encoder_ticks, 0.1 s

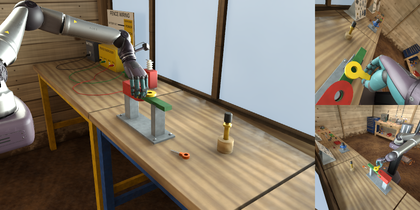R joints -51 71 -64 72 23 71 95, 603 73 986, 1 -1 -100, -7 -100 1, 20, tips 15 28 124, 21 62 126, 4 62 125, -13 55 122, -27 57 109. Torso joints 765. Base. Camera -19 -823 1381, 58 72 -38, 78 -62 0
1463,2852,1318,2872,2312,2858,3123,20,15,28,124,21,62,126,4,62,125,-13,55,122,-27,57,109,765,0,0,2048

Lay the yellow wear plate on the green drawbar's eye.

1457,2861,1319,2876,2314,2844,3134,5,17,46,119,20,50,122,4,57,123,-13,55,122,-28,57,109,765,0,0,2048
